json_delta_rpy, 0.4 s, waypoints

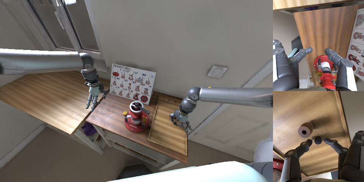R 414 -350 32, 1 1 -100, -78 -63 -1, 34, tips 0 -27 145, 23 100 131, 0 25 146, -23 100 131. L 583 186 185, 0 0 -100, 79 -62 0, 34, tips 0 27 145, 23 -101 131, 0 -25 147, -23 -101 130. Base. Camera 137 -12 696, 70 -9 -71, -13 -99 0

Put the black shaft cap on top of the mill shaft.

{"right": {"position": {"x": 0.2, "y": 0.5, "z": -3.0}, "rotation": {"roll": 0.0, "pitch": -0.1, "yaw": 0.0}, "grip": 0.26, "thumb": {"thumb_x": 0.0, "thumb_y": 2.0, "thumb_z": 0.0}, "index": {"index_x": 0.0, "index_y": 3.0, "index_z": -2.0}, "middle": {"middle_x": 0.0, "middle_y": -0.1, "middle_z": 0.1}, "ring": {"ring_x": 0.0, "ring_y": 3.0, "ring_z": -2.0}}, "left": {"position": {"x": -0.4, "y": 0.1, "z": 0.1}, "thumb": {"thumb_x": 0.0, "thumb_y": -0.1, "thumb_z": 0.3}, "index": {"index_x": 0.0, "index_y": -2.4, "index_z": -2.3}, "middle": {"middle_x": 0.0, "middle_y": -0.1, "middle_z": -0.1}, "ring": {"ring_x": 0.0, "ring_y": -1.6, "ring_z": -0.8}}, "base": {"forward": -0.1, "left": -0.1, "turn_left": 0.0}}
